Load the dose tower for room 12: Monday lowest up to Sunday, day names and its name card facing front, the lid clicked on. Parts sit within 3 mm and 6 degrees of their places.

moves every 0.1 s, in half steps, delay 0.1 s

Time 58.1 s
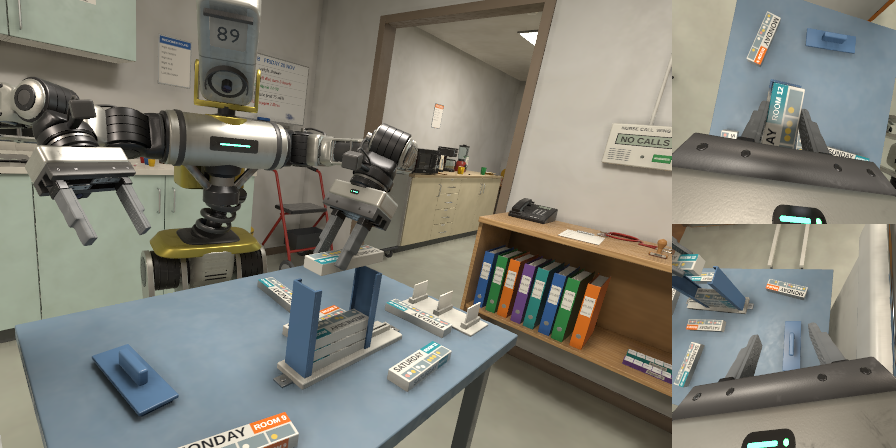C515 R432547370562572468454500411066e330518410 L504556389464586465431500572041e540514478

L500508500
hold
hold
hold
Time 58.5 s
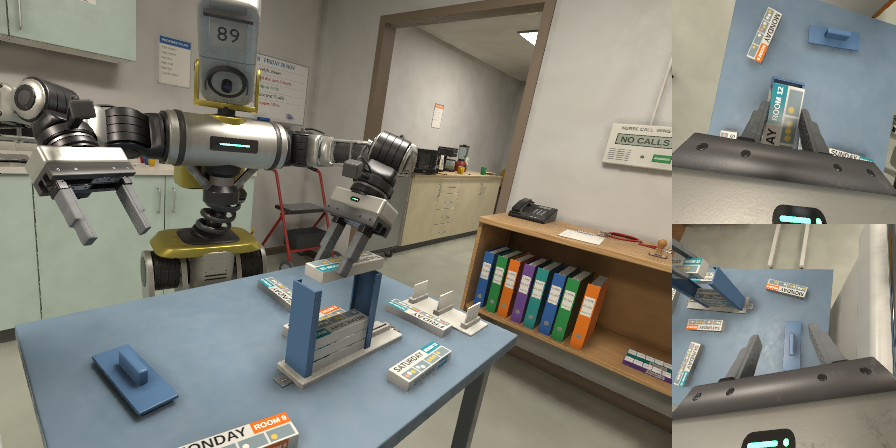C515 R432547370562572468454500411066e331518410 L504558389464587465431500572041e540515478

L491504493
L485506487
L489508489502500498500
L498508496
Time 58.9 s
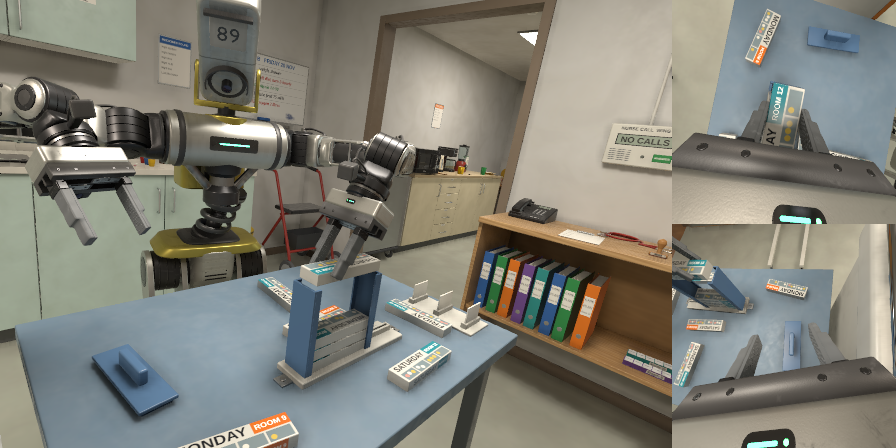C515 R432547370562572468454500411066e330518410 L502559387464587466431500572041e539515476

L500510500
L500518500
L500532500
L500546500e502518504
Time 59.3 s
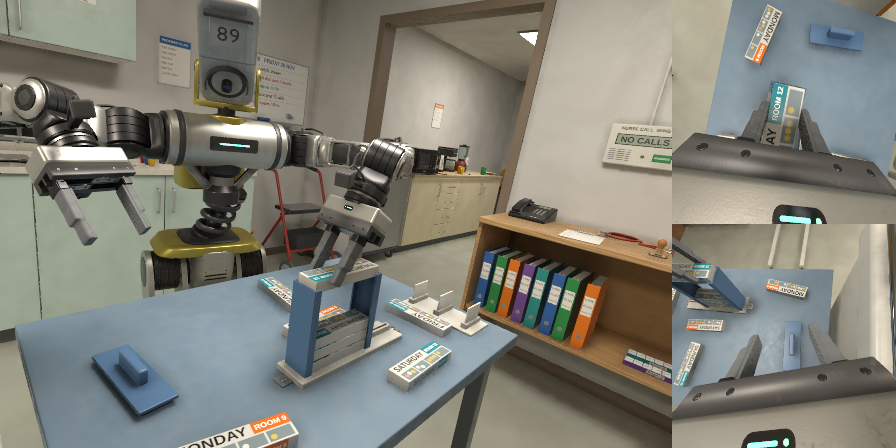C515 R432547370562572468454500411066e331518410 L502563387465587466431500572041e539517476

L500560502e502524504
L500570502e500532502
L500564500e498530498
L500548498e496522496
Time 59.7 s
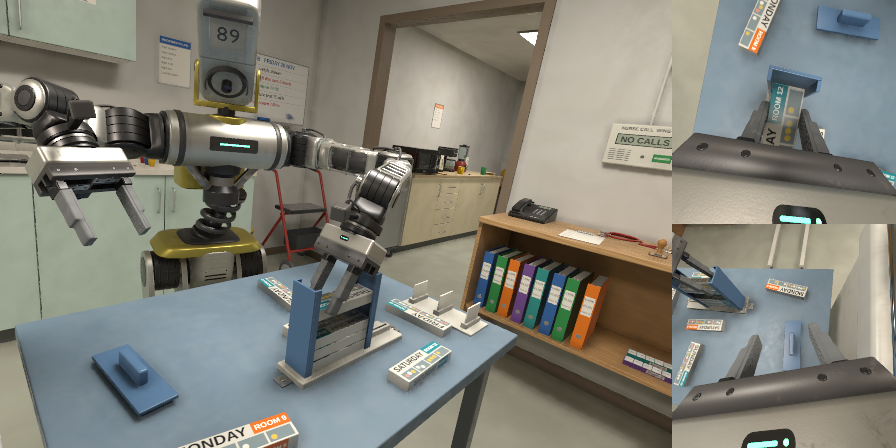C515 R432547370562572468454500411066e330518410 L502577387464587466431500572041e538523476

L500532500e498518500
L500518500e500506502
L502508500
hold
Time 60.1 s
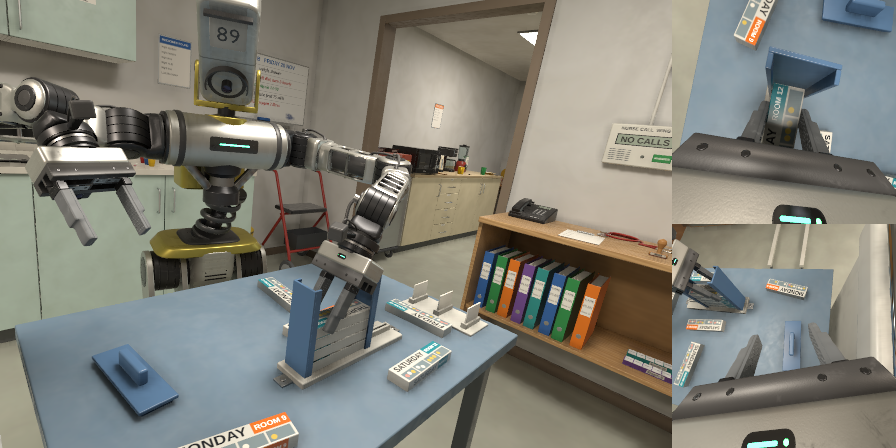C515 R432547370562572468454500411066e331518410 L502581387464587466431500572041e538525476

hold
hold
L500502500500500500513
hold
L500502500
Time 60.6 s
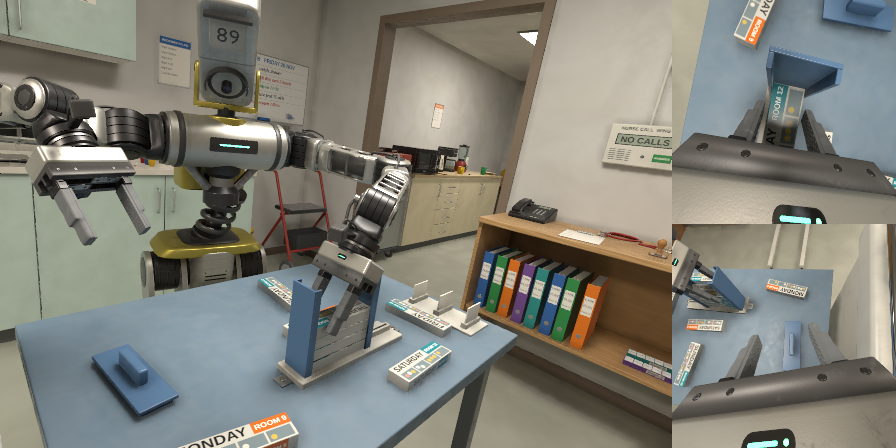C515 R432547370562572468454500411066e331518410 L502582387464587466431500572054e538525476

hold
L500492500
L500478500
L502454502500498500500
L507430507500494500500
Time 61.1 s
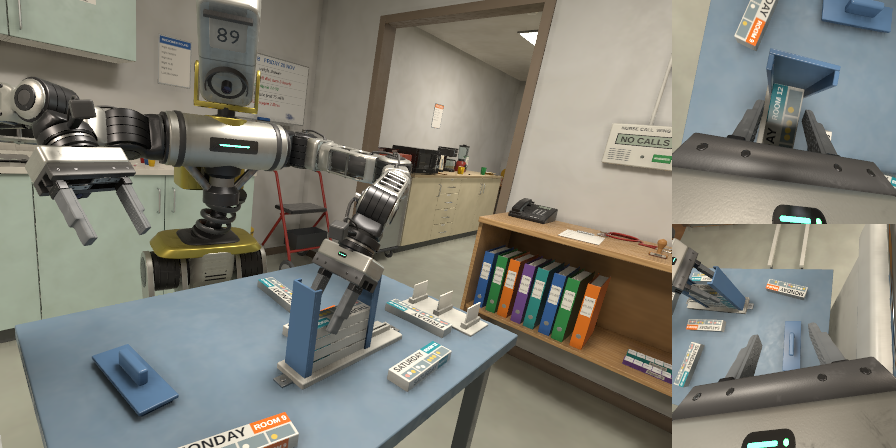C515 R432547370562572468454500411066e331518410 L502578387464587466431500572054e539523476

L517418514500488500497
L528420521500478502500
L537432531498470502500
L548450540498462500500
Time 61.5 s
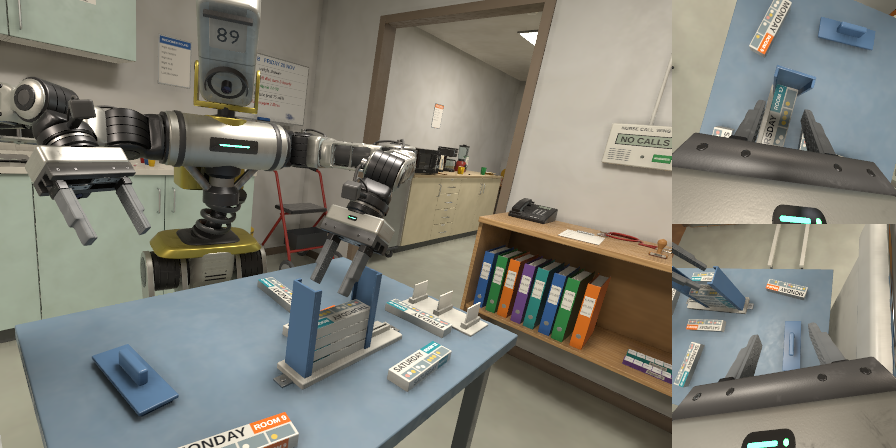C515 R432547370562572468455500411066e331518410 L507562391468587461422500563051e543514484

L559466549498454502500
L567480554498446502500
L574492561498442502500
L576502565496438500500
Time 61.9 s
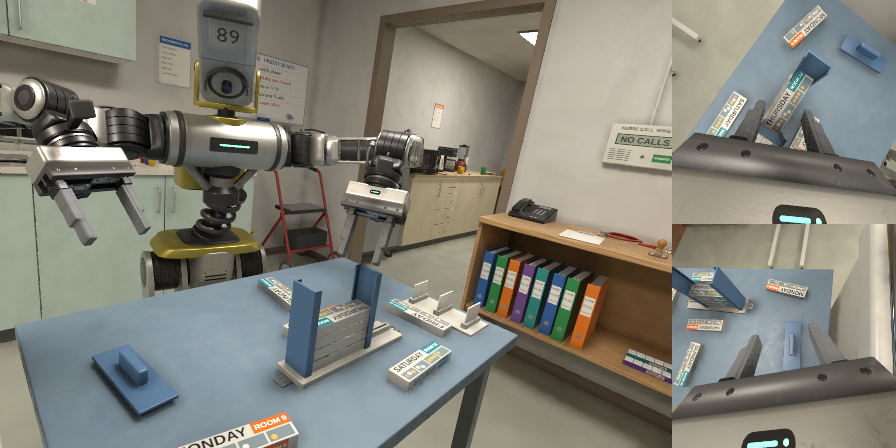C515 R432547370562572468455500411066e331518410 L520555402484585451405500531051e550509501

L579506567496436500500
L581506567498438500500e511494573
L581508567498438500500e506496566
L579514567498438500500e504502560
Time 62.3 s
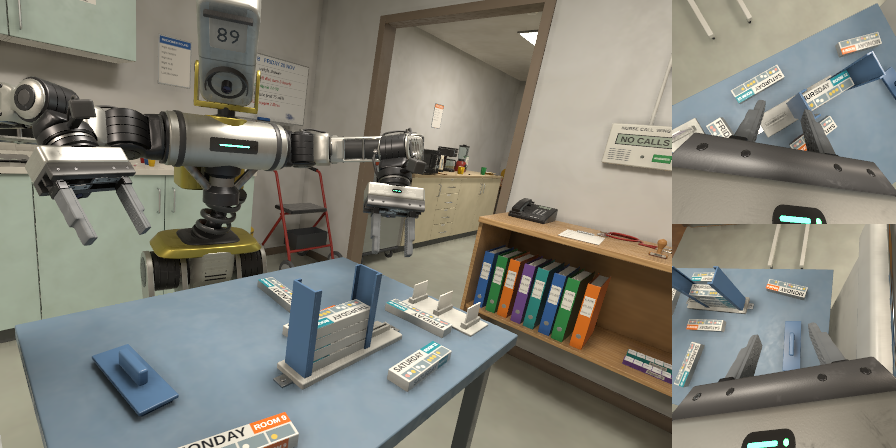C515 R432547370562572468454500411066e330518410 L538556417509584446401500484051e553508517

L574522563498442498500
L568530558498448498500
L561546553498454498500
L554560545498458498500
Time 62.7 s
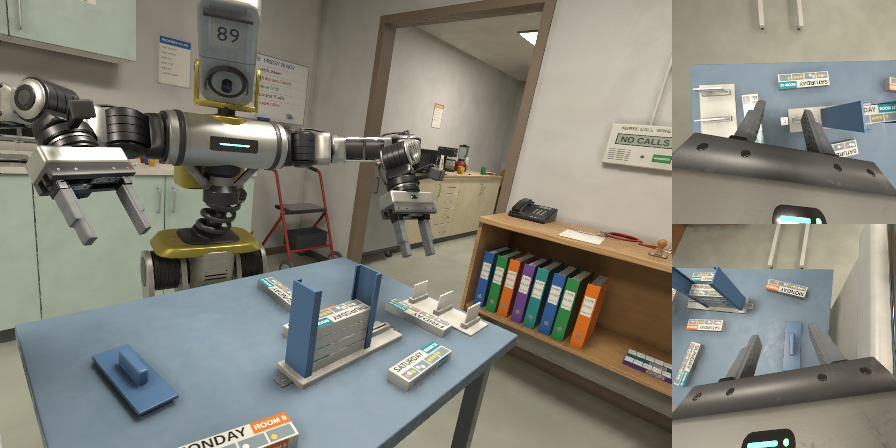C515 R432547370562572468454500411066e330518410 L555563431533582454418500442051e553512527

L545576532500466500500
L534588521500476500500
L523590510500486498500e503526490
L514586503e500522484
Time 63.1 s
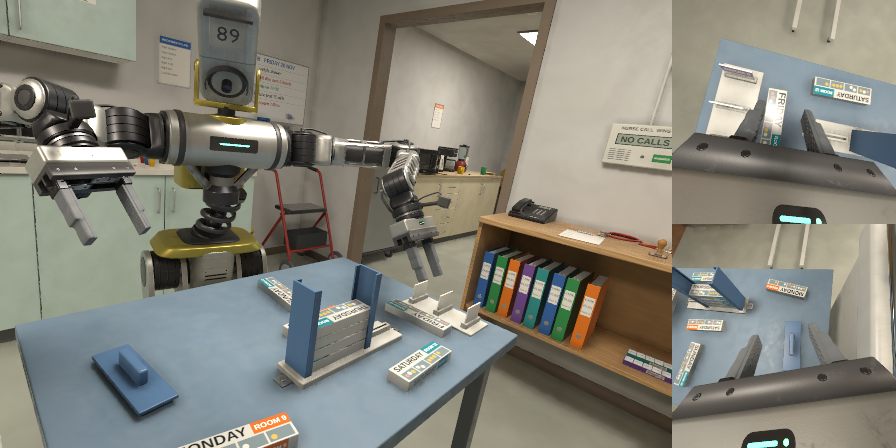C515 R432547370562572468454500411066e330518410 L562579436541582460431500428051e553518527

L506570499500498500500e500522484
L502546498e501514488
L502524498
hold
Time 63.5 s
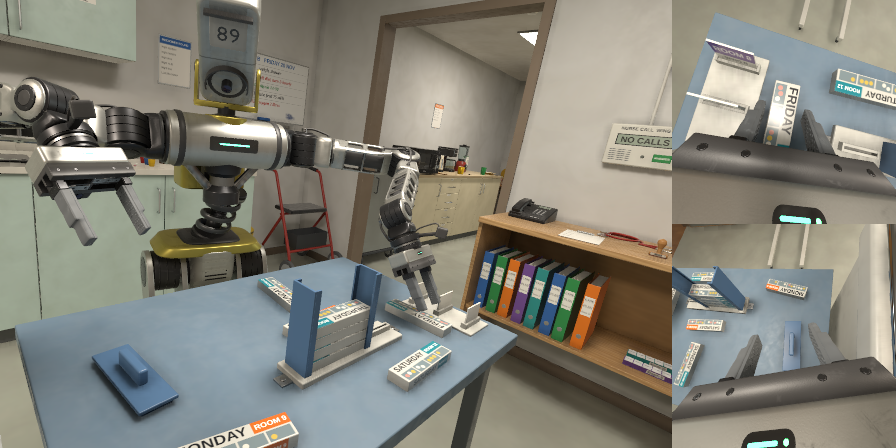C515 R432547370562572468454500411066e331518410 L564592436542582461432500427051e553521524

hold
hold
L504504496
L509512491
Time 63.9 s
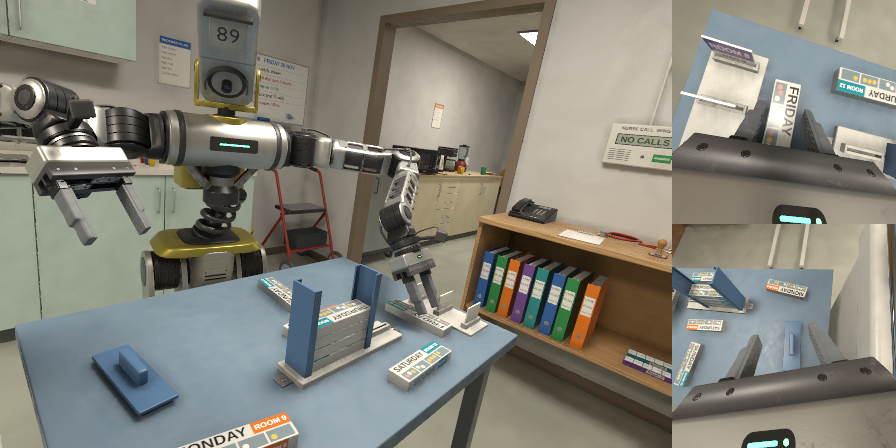C515 R432547370562572468454500411066e331518410 L564593435542582461432500427051e553522523

L511522487500502500500
L509530489
L507526493
L506516495
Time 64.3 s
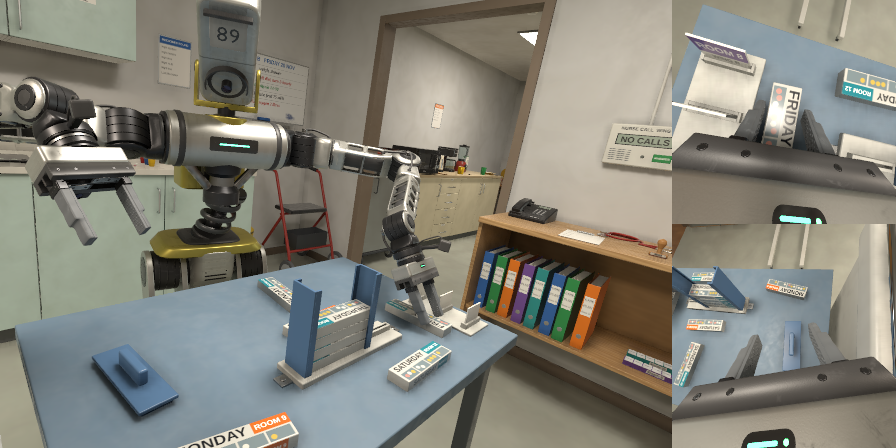C515 R432547370562572468454500411066e331518410 L566598433542582461431500427051e553524520

L502508498
hold
hold
L500500500500500500483
hold
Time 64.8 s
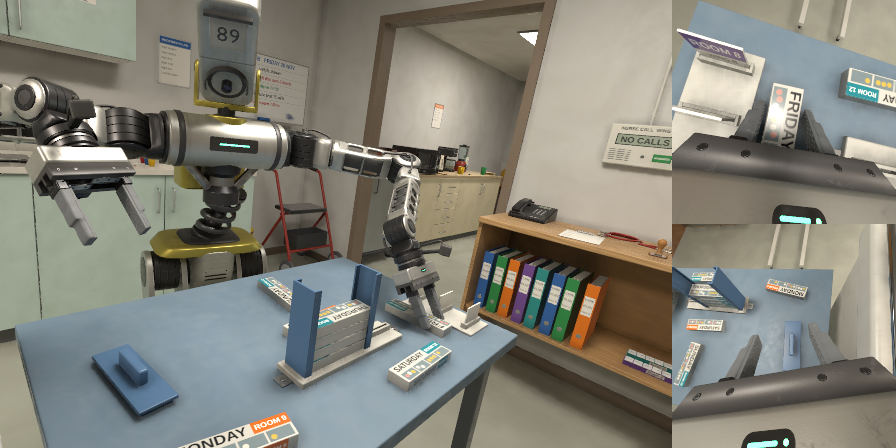C515 R432547370562572468454500411066e331518410 L567599433542582461431500427049e553524520

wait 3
L500500500500500500493
hold
hold
L500486500
L500468500
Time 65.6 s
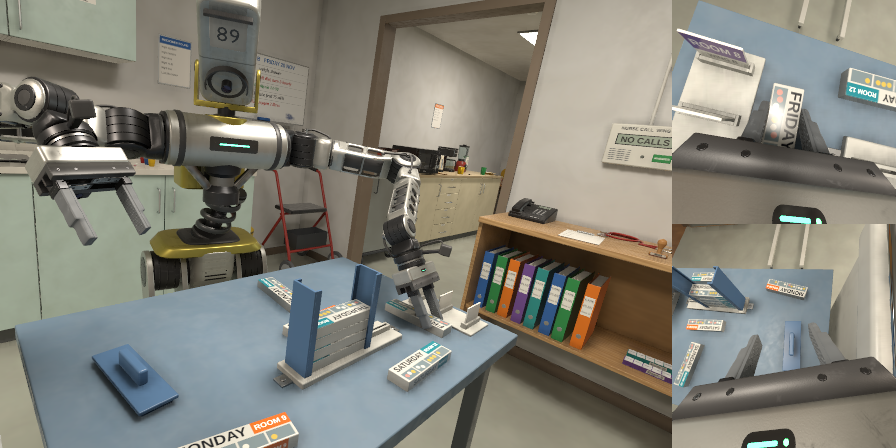C515 R432547370562572468454500411066e331518410 L566599433542582461431500427041e553524520

L500438500
L500414500
L496396496500496500500e499460512
L491392493500492500500e498454500
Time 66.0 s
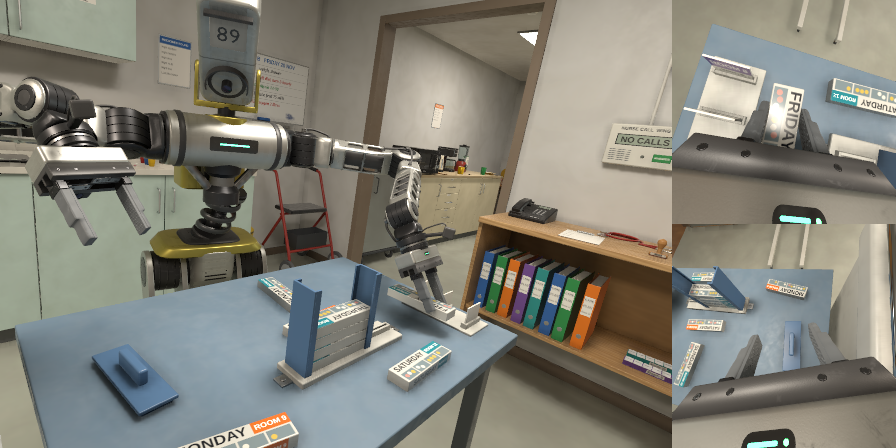C515 R433547370562572468454500411066e331518410 L566581433542582461432500427041e554518524

Re500500500 L483400486500484500500
L472414481500474500500
L461428471500466500500
L453444468502458500500
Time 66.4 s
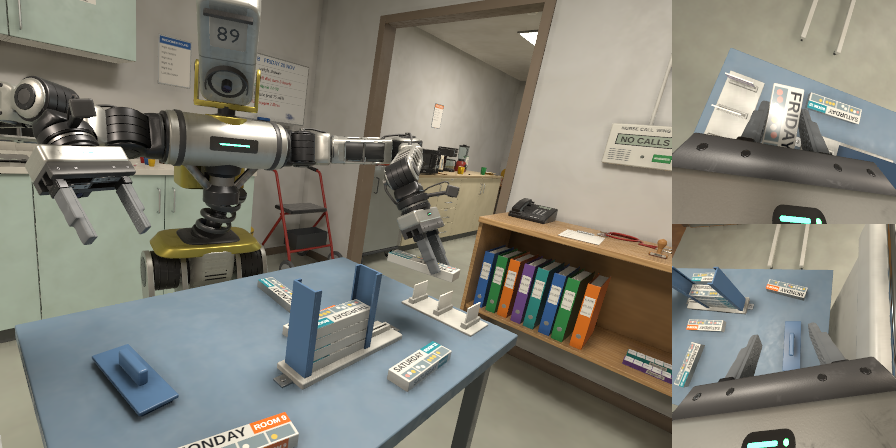C515 R432547370562572468454500411066e330518410 L562563430547582467443500418041e553509515

L446454461500450500500
L440464457500446500500
L436476456500442500500
L431484454500440500500
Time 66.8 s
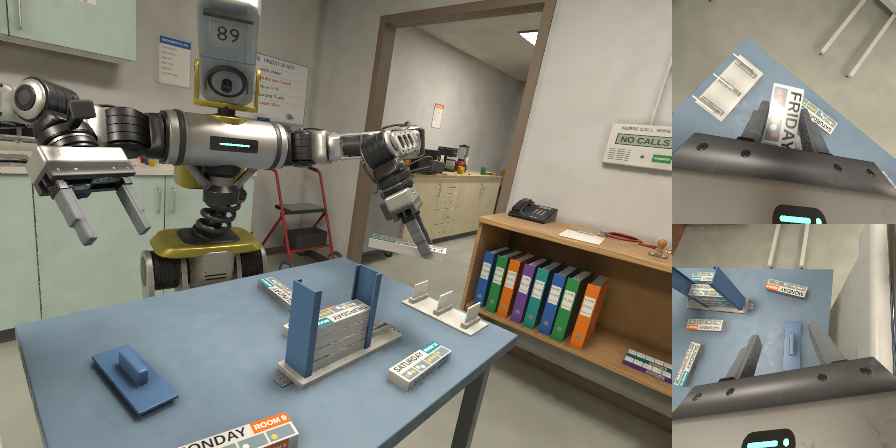C515 R432547370562572468454500411066e331518410 L549554421556582487478500402041e546503491

L427490453500440500500e427478388
L425490453500440500500e410464394
L425488453500440500500e397464403
L427490455500440500500e387476412
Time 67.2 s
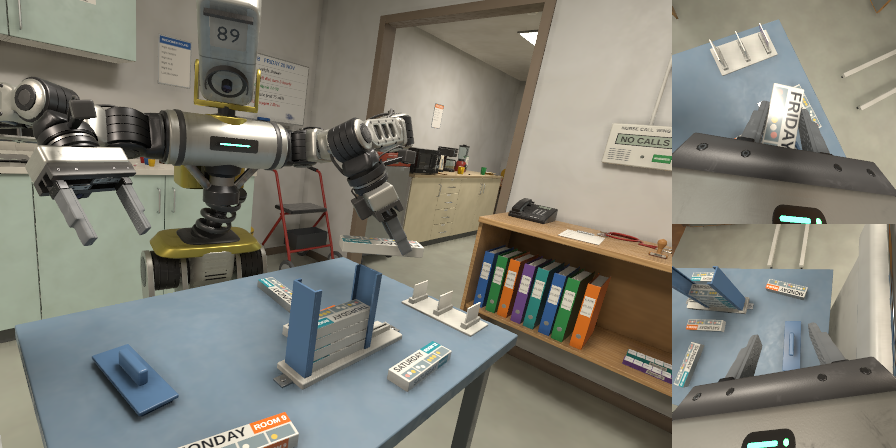C515 R432547370562572468454500411066e331518410 L534551411556582514524501403041e527498468

L432492456498444498500e388496422
L436496458498450498500e393522434
L447512467498460500500
L462530475498470500500
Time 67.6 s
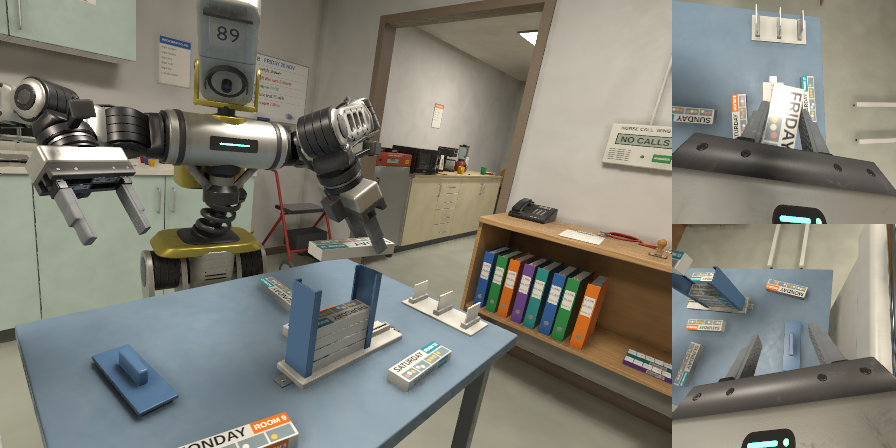C515 R432547370562572468454500411066e331517410 L519550402546582535560500420041e504501453

L481534486500482500500
L493526495
L500516498498498500500
L502508500
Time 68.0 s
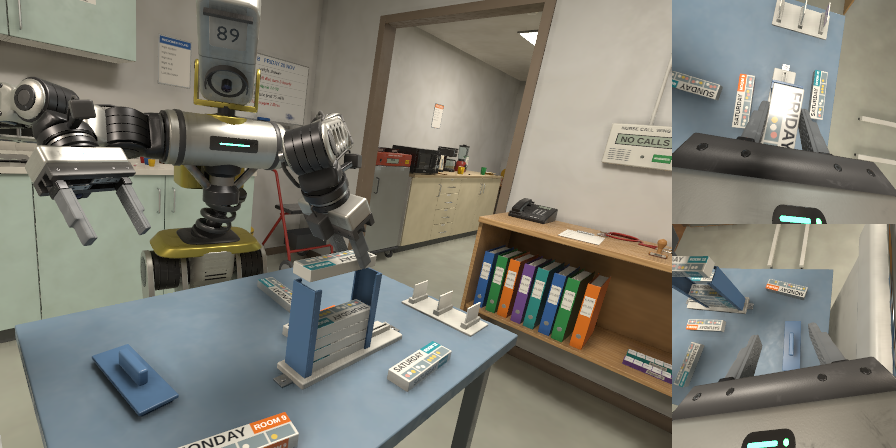C515 R432547370562572468454500411066e330518410 L515556400542582540569500428041e498508450

L500504500
hold
hold
L509502507
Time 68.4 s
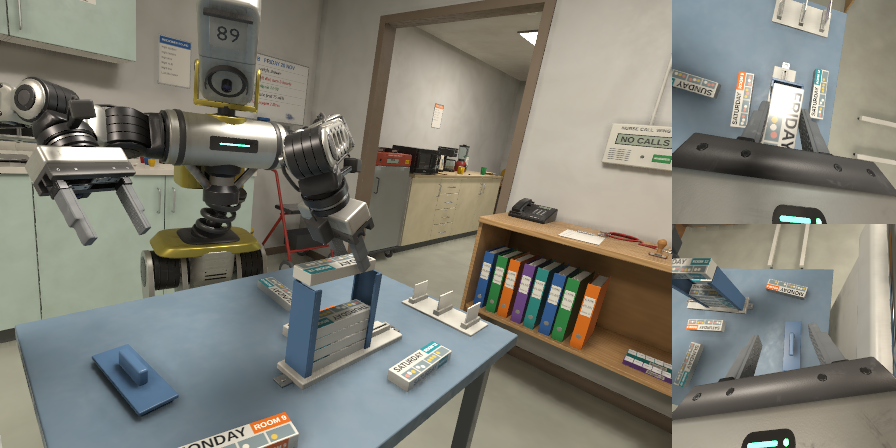C515 R432547370562572468454500411066e330518410 L515557400541582539569500428041e498508450

L515506515502502500500
L513506513
L504508504
L500512500
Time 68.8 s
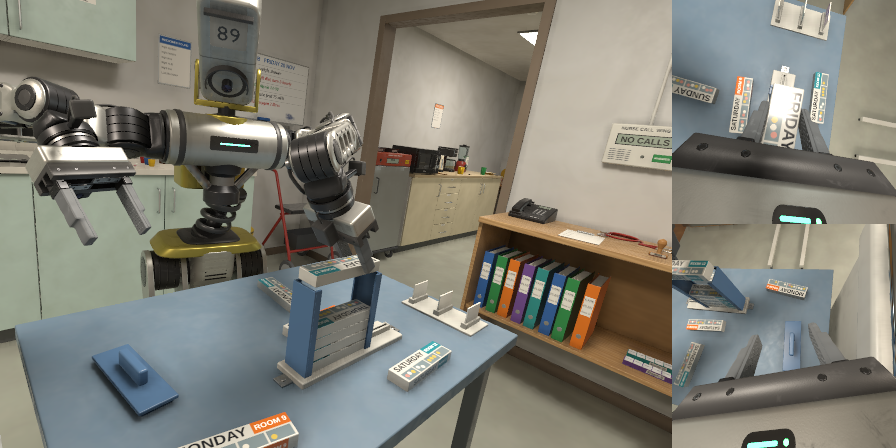C515 R433547370562572468454500411066e330518410 L517559402542582540569500427041e503507451

L500518500
L500526500
L500536500
L500546500
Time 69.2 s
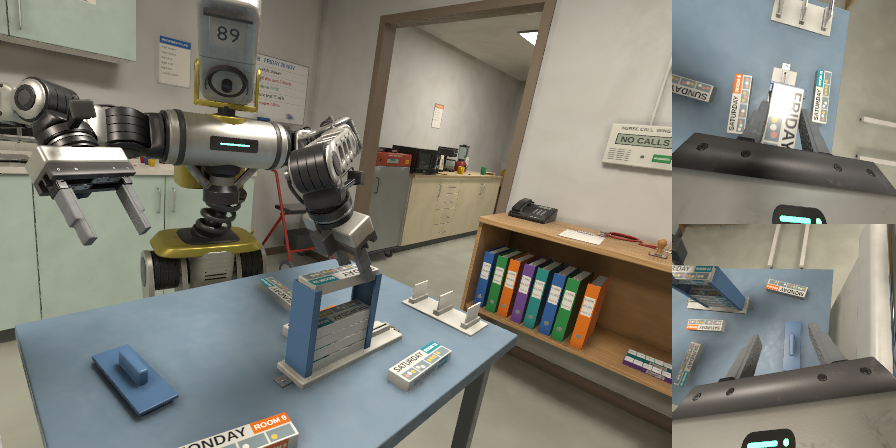C515 R432547370562572468454500411066e330518410 L517566402542582540569500428041e503510451

L500552500
L498548500
L498538500
L500524500
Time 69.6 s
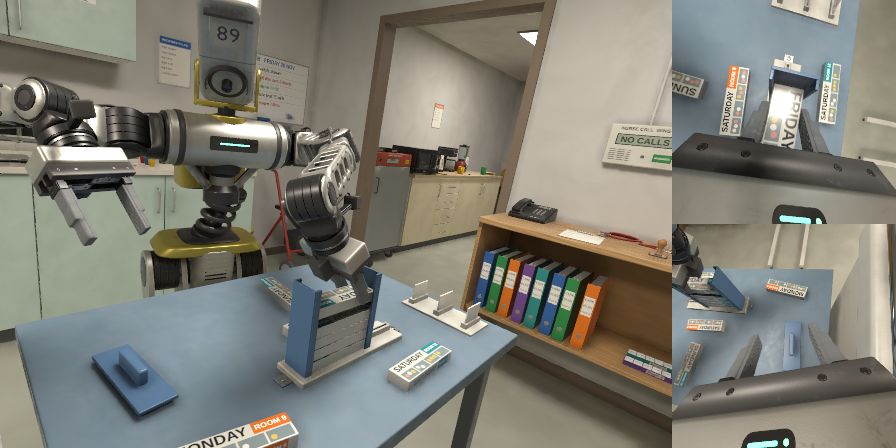C515 R432547370562572468454500411066e330518410 L517575402542582540569500428041e503515450

L500512500
L500506500
hold
hold
L500502500500500500513
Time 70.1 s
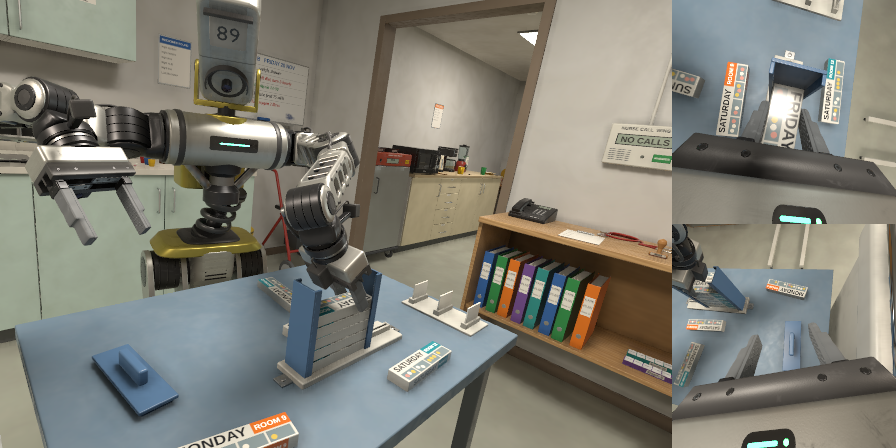C515 R432547370562572468454500411066e330518410 L517576402542582540569500428041e502516450

hold
hold
hold
L500496500
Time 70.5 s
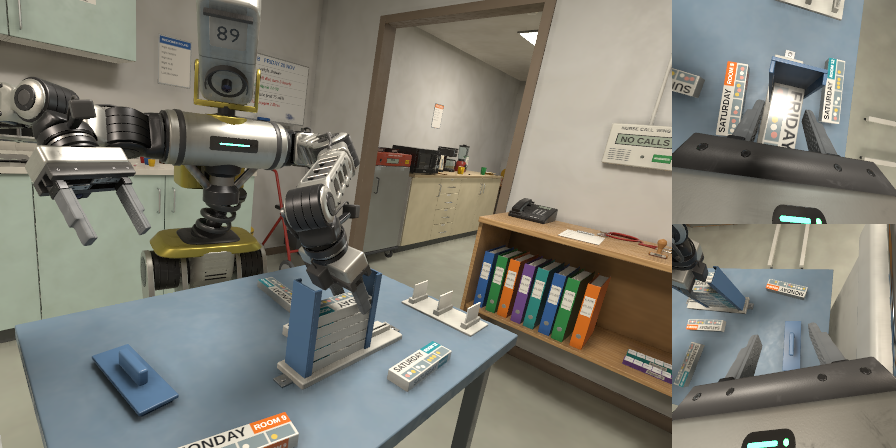C515 R432547370562572468454500411066e330518410 L517577402541582540569500428054e502516450

L500484500
L500468500
L500442500
L500418500
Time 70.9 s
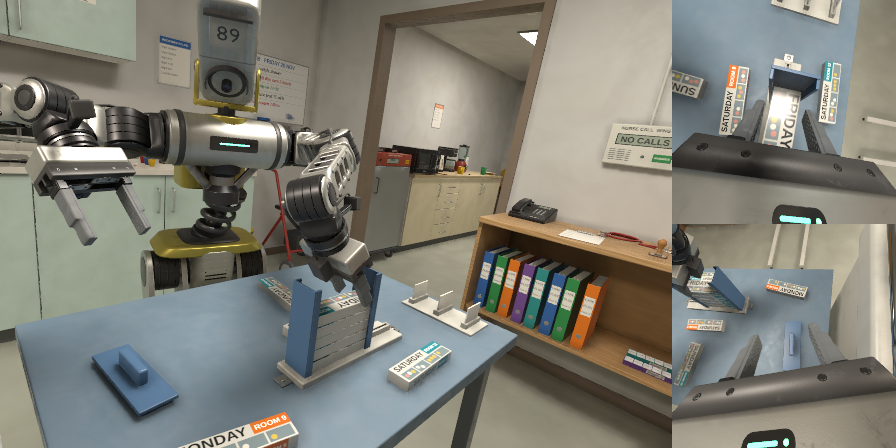C515 R432547370562572468454500411066e330518410 L517569402542582540569500428054e503512451

L504414500500508502500
L508426499500518502500
L518448496500532500500
L526468496500546502512
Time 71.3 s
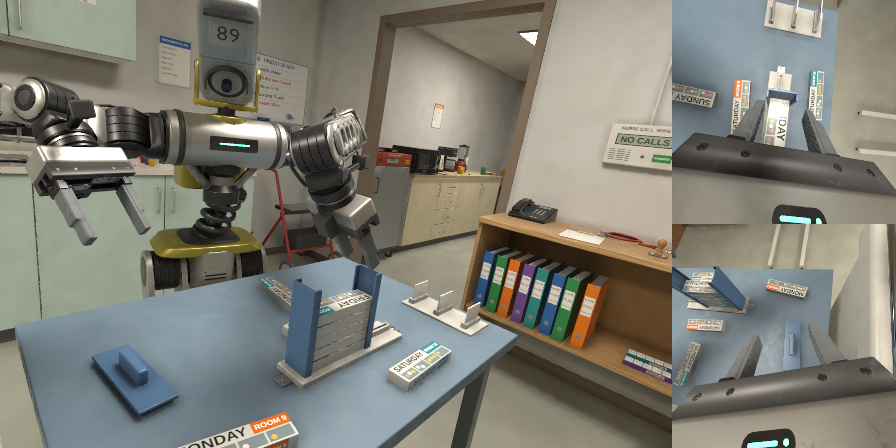C515 R432547370562572468454500411066e330518410 L519554401546582533558500419054e506502454

L529484493498554504500
L531494493498560502500
L531504493498562502500
L529508491500562504500
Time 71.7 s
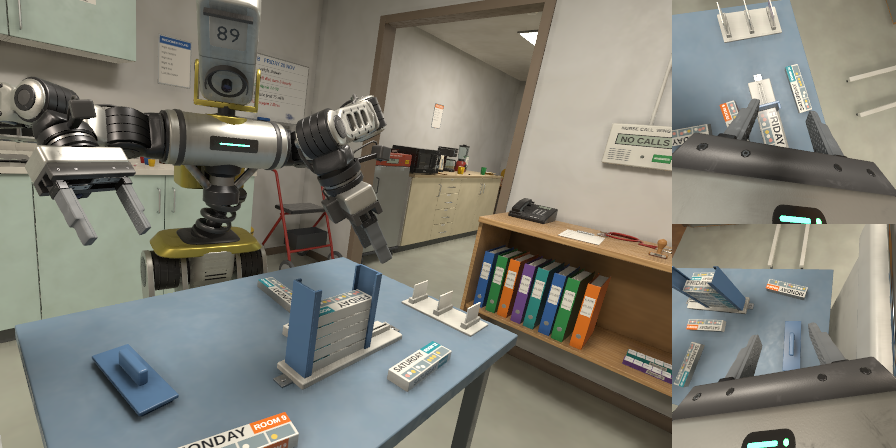C515 R432547370562572468455500411066e330518410 L526552400554583510518500402066e518494462

L529510491500560504500
L527512491500560504500e549488548
L526514494500562504500
L526512494500562504500
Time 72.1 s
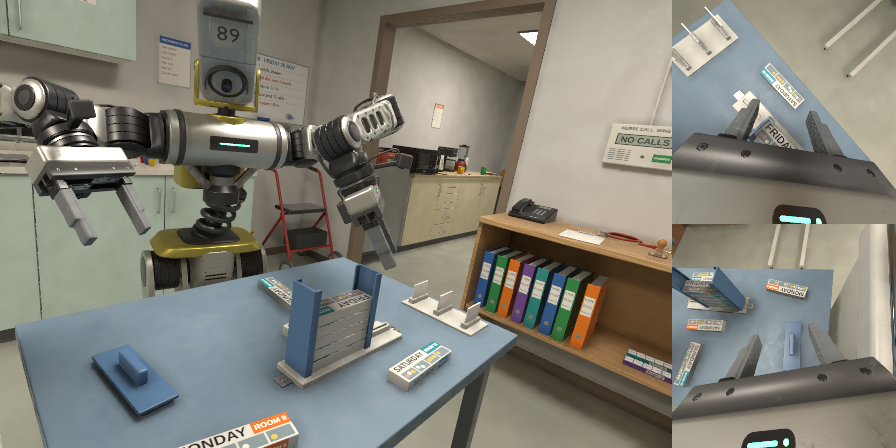C515 R432547370562572468454500411066e330518410 L532554398551585485471501404066e529492472

L526512494500562504500
L524514494502562504500
L524514496502562502500
L524514496502562502500
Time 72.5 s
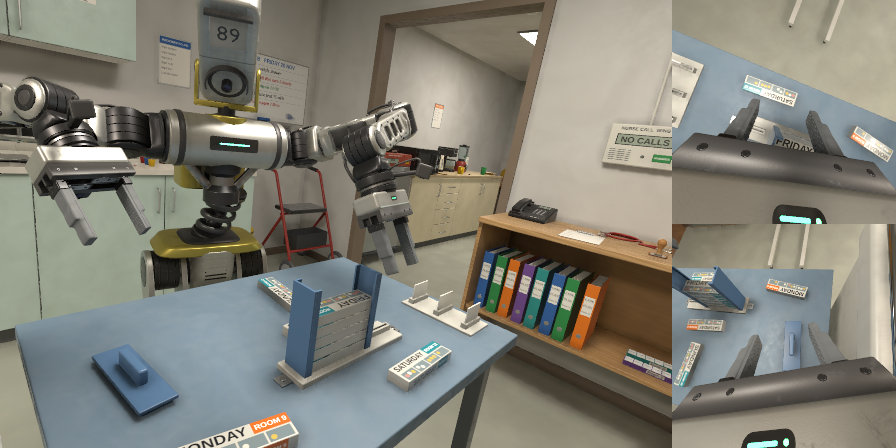C515 R432547370562572468454500411066e330518410 L537557397537586465431500428066e539495483

L524514498502562502500
L522512498504562502500
L520512498504562502500
L522512498504562502500
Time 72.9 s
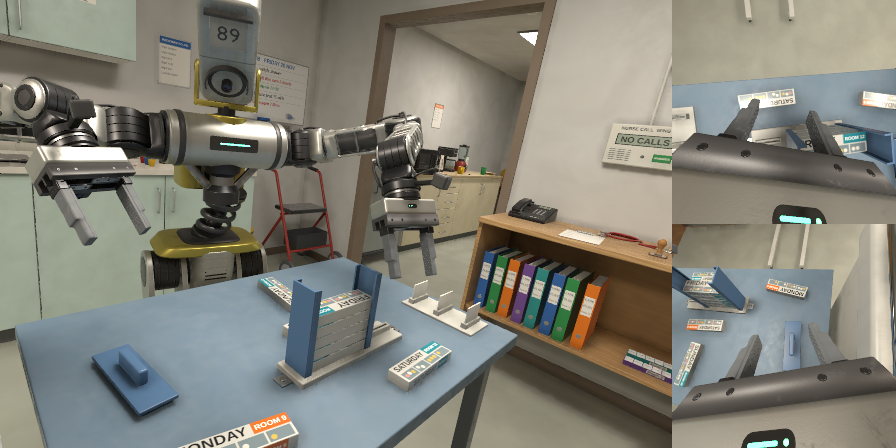C515 R432547370562572468454500411066e330518410 L542560396516588455406500466066e545501491

L522514500504562502500
L520514502502564500500
L520516502502564500500
L522518502504564500500
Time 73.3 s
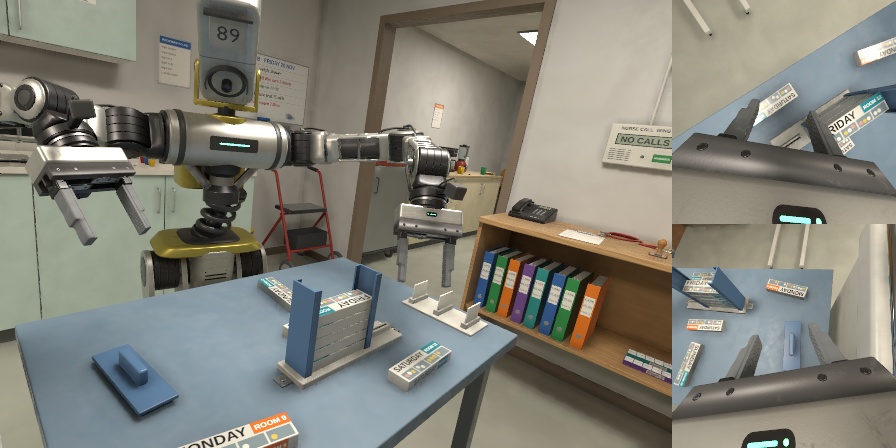C515 R432547370562572468454500411066e330518410 L547563397491589455402500518066e548509493

L520524502504564498500
L520528502502562498500
L518534502502556498500
L514542503502550498500
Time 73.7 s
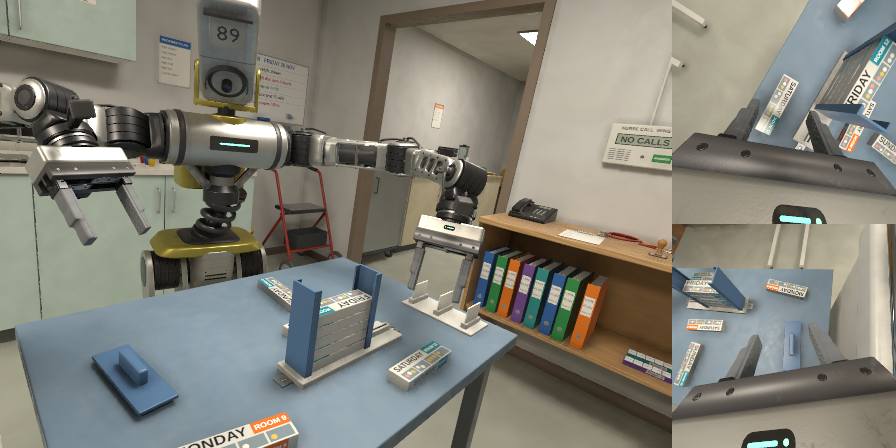C515 R432547370562572468454500411066e330518410 L551570397474590465419500558066e545517487

L510560501502536498500
L506576497502522498500
L500580496500510498500
L497576494
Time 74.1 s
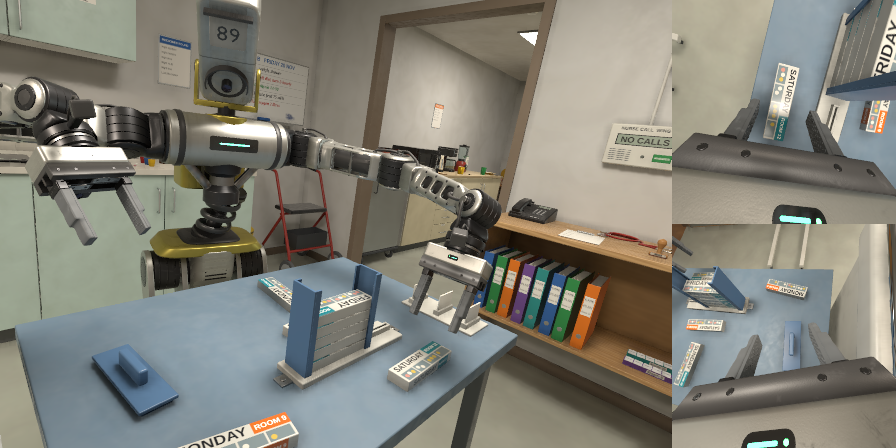C515 R432547370562572468454500411066e330518410 L552584397470590470428499570066e541525479

L498556496500500498500
L498534498
L500514498
L500506500
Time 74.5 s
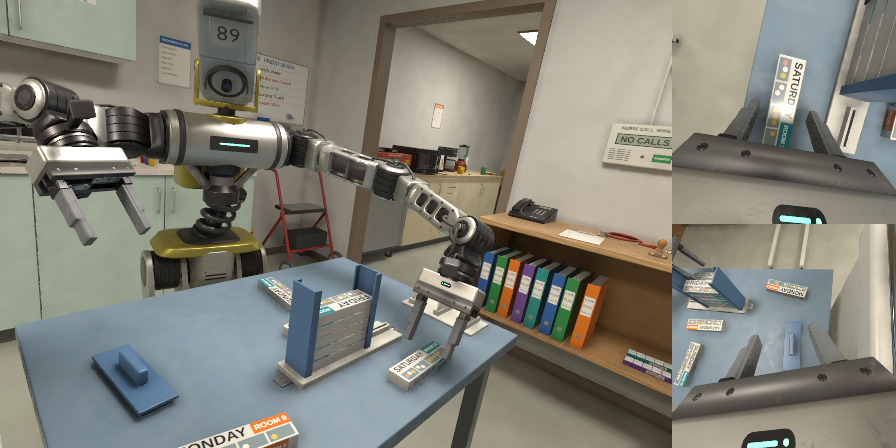C515 R432547370562572468454500411066e330518410 L552593396471591470428500570066e539530478

hold
hold
L497512494
L493526491
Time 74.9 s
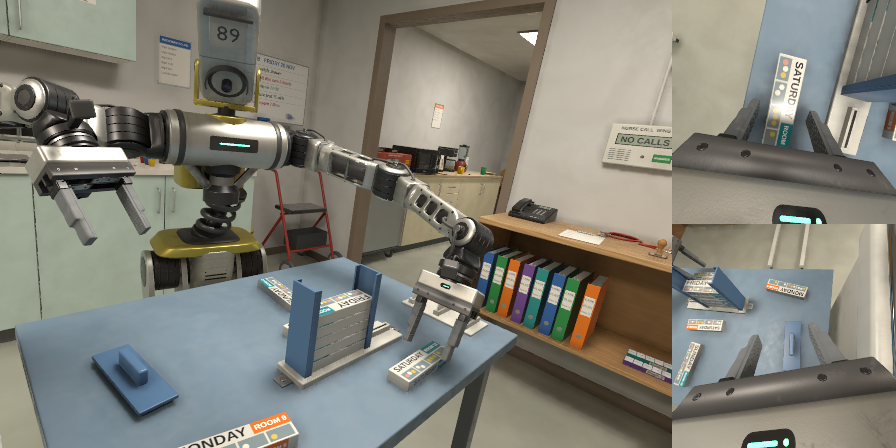C515 R432547370562572468454500411066e330518410 L551595395471591470428500570066e538530477

L489532489
L491526491
L495516494
hold
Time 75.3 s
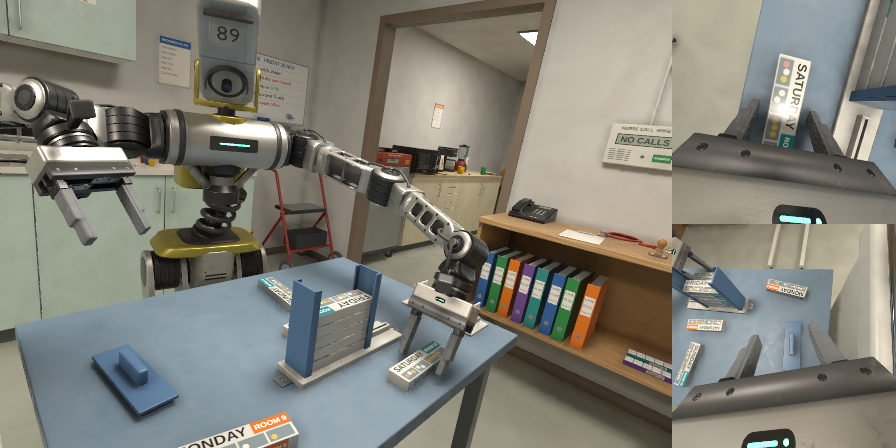C515 R432547370562572468454500411066e330518410 L550599394471591470428500570066e535534474

hold
L500500500500500500468
hold
hold
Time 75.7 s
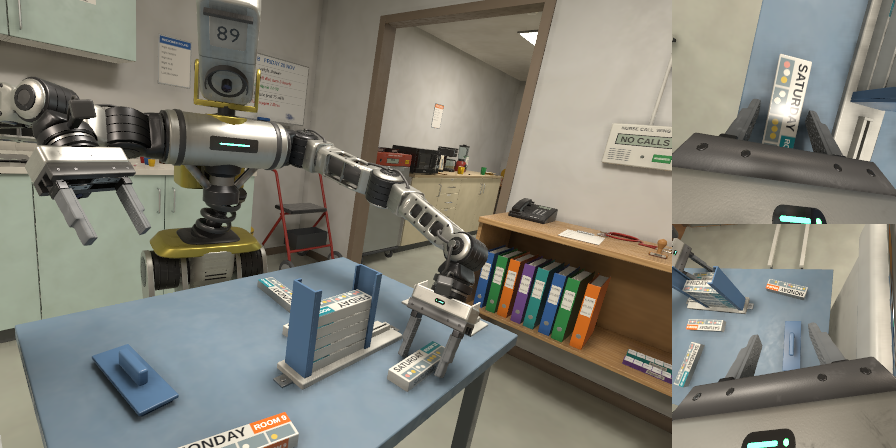C515 R432547370562572468454500411066e330518410 L550599394471591470428500570041e535534474

hold
hold
L500500500500500500493
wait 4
L500486500
L500466500
L500436500
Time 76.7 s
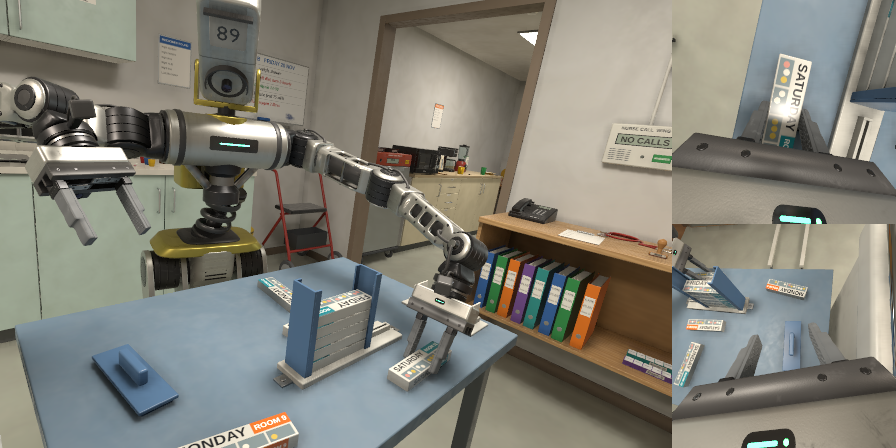C515 R432547370562572468454500411066e330518410 L550597394471591470428500570041e536532475

L500412500
L500390500e517438512
L498384500
L496396500500494500500
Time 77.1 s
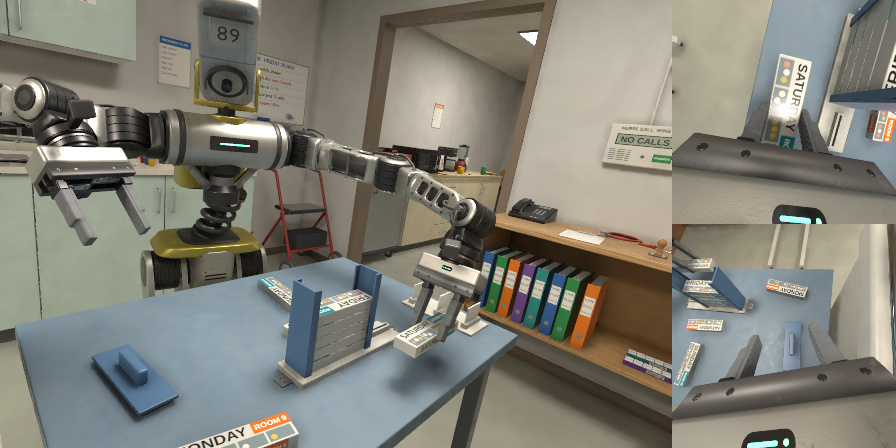C515 R432547370562572468454500411066e331518410 L550577394471591470428500569041e540520478

L492416499500484502500
L488436497500468502500
L481452494500454500500
L477466494500446500500
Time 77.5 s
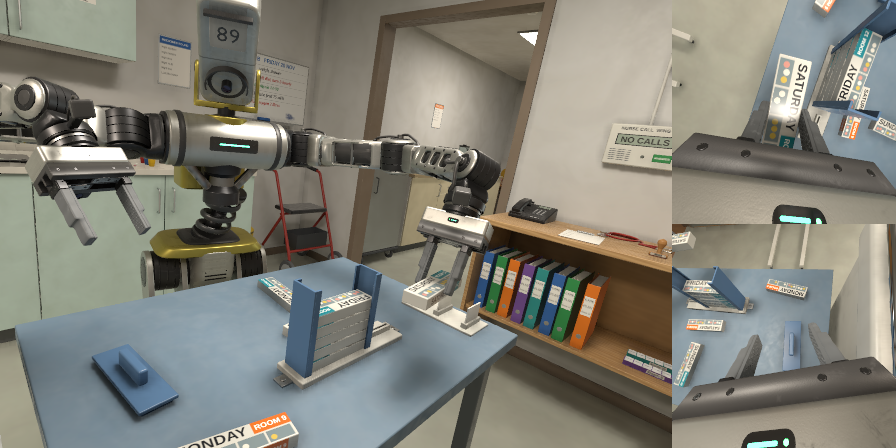C515 R432547370562572468454500411066e331518410 L548560393477591465417500556041e543511483

L475476494500440500500
L473484494500438500500
L473488494500436500500
L473492494500436502500e488458497
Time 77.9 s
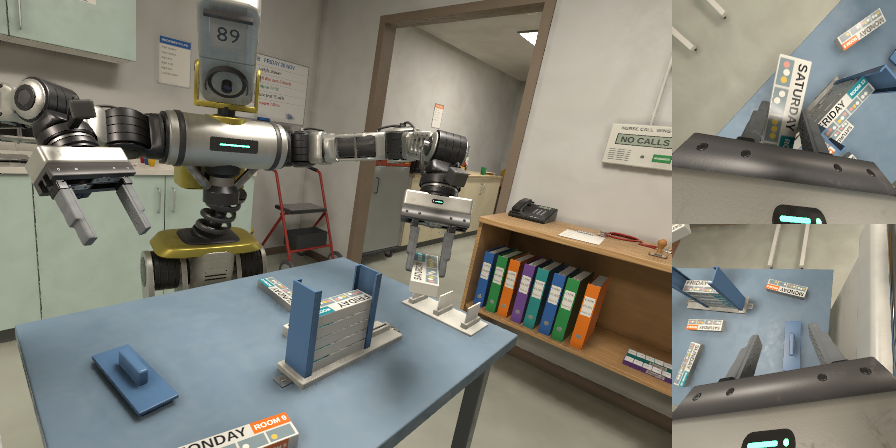C515 R432547370562572468454500411066e331518410 L542555392494591458401501514041e544504487

L473492494500436502500e481456488
L476494496500436500500e478464482
L474496498500436500500e474470476
L474494500500436500500e469470471
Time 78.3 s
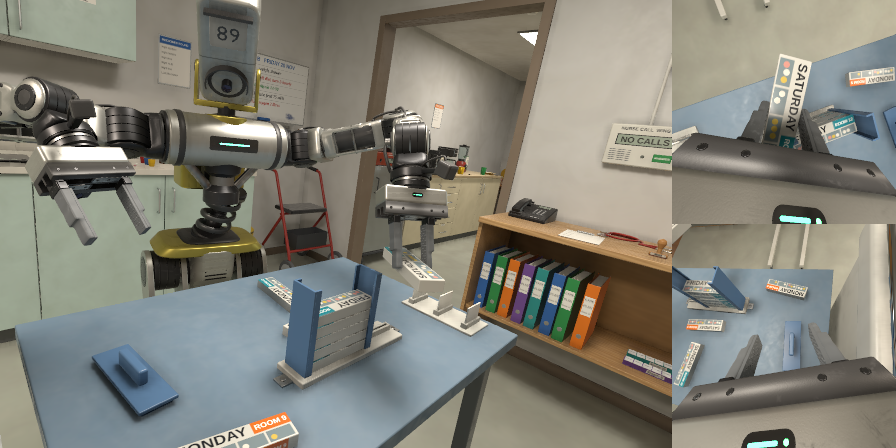C515 R432547370562572468454500411066e330518410 L536554391516591461408500462041e539495483

L474492500500436500500e465474465
L474494500500438500500e460476462
L472496501500438500500
L472494501500436500500
